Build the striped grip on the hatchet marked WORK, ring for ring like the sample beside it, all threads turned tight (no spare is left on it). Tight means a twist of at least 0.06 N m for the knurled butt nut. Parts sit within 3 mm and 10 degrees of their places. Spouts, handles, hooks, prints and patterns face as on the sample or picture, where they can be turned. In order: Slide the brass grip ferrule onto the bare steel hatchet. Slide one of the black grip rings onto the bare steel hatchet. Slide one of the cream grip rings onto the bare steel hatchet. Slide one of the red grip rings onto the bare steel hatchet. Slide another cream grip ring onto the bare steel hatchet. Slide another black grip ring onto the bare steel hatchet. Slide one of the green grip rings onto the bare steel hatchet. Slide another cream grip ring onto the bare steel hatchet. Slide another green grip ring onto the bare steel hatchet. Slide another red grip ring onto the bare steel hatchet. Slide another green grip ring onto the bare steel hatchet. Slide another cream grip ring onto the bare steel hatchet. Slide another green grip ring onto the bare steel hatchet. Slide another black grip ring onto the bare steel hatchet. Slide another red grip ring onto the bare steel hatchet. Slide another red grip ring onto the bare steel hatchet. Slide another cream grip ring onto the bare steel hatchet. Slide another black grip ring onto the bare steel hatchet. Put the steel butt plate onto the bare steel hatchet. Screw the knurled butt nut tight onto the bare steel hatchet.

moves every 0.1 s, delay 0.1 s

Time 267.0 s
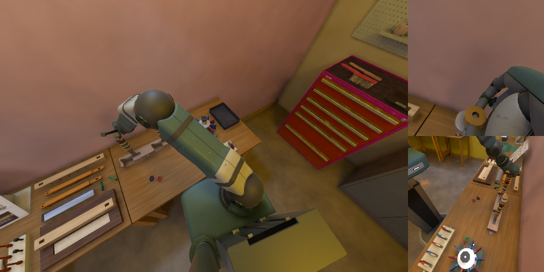C557 R377671358458588479456500590012t517527607i518565608m507544563e470566311

R499500499500500500500i501495498m500501499
R499500500501499499500t500501499i500498499m500501500
R499500500505491492500t500499500i500501500m500499500
R499500500510481484500t500496501i500503500m500499501
R498499499516472480500t499494500i499505500
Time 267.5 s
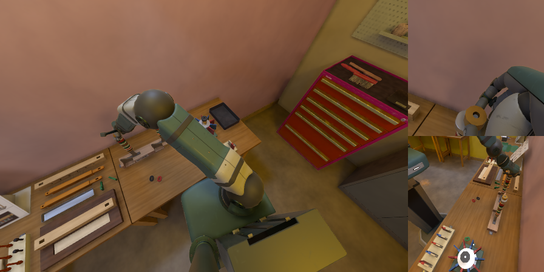C557 R377671358463591480451500587013t517527607i518566608m507545563e470567311

R498499500519466480500t499494500i499506500m500499505
R499499499523461481500t499498499m500500506
R499499499527458484500t500500499i500501499m500500506
R499499498531457488500m500500506
